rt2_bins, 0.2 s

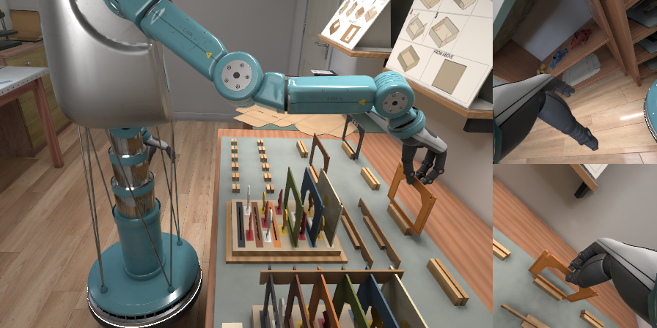R 550 -638 974, 6 -2 -100, 94 -35 6, 0, tips 15 40 124, 21 55 125, 4 55 125. L 144 310 581, -1 0 -100, -100 0 1, 96, tips 15 12 123, 21 -106 124, 4 -106 125. Base. Camera -38 -1019 1317, 37 79 -49, 92 -40 5

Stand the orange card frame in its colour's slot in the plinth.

0 128 128 139 128 128 128 254 128 128 128 128 128 128 128 128 128 128 128 128 128 128 128 0 128 128 128 128 128 128 128 128 128 128 128 128
